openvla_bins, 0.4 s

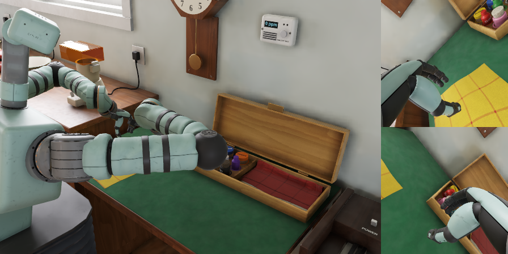R -75 75 1219, 1 88 47, 56 -39 73, 44, tips 13 11 105, 18 68 105, 3 68 105. L -241 23 1320, 2 88 47, -56 39 -73, 44, tips 12 -11 104, 18 -68 105, 3 -68 105. Base. Camera 733, 0 -89 -45

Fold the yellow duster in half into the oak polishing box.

85 131 143 126 136 134 144 128 127 128 128 128 128 128 128 128 90 128 149 127 137 135 143 128 129 128 128 128 128 128 128 128 128 128 128
